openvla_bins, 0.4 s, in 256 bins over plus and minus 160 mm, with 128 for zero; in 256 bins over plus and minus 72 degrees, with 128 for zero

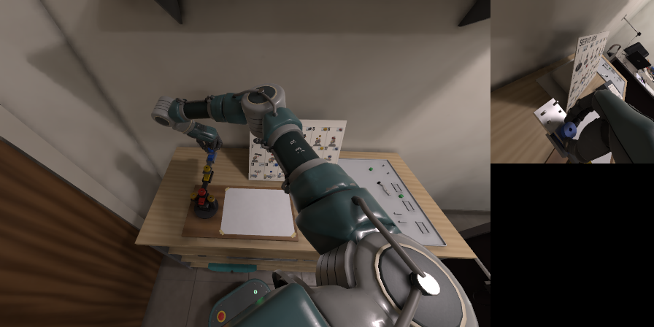R -145 -65 683, 1 64 77, 98 -17 13, 18, tips 11 30 124, 24 63 125, 7 64 126, -10 43 56, -22 42 51. Base. Head -29 50. Camera 691, 0 -64 -77

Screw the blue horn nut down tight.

130 126 126 128 115 113 62 123 118 130 129 133 129 128 134 130 128 128 128 128 128 128 128 128 128 128 128
